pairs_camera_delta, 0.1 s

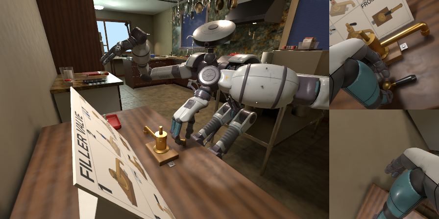R -327 -323 885, -24 69 -69, -80 26 54, 119, tips 21 -14 152, 30 130 154, 6 130 155. L 78 113 605, 2 92 39, 77 -27 58, 29, tips 21 -34 153, 33 -82 154, 9 -83 154. Camera 375, -1 -92 -39

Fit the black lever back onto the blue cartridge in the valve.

R: position x=+1 y=-1 z=+0 rotation rx=+0.0 ry=+0.0 rz=+0.0 thumb thumb_x=+0 thumb_y=+0 thumb_z=+0 | L: position x=+1 y=+12 z=+5 rotation rx=-0.1 ry=-0.1 rz=+0.1 grip=-3 thumb thumb_x=+0 thumb_y=-4 thumb_z=+0 index index_x=+0 index_y=+2 index_z=+0 middle middle_x=+0 middle_y=+2 middle_z=+0
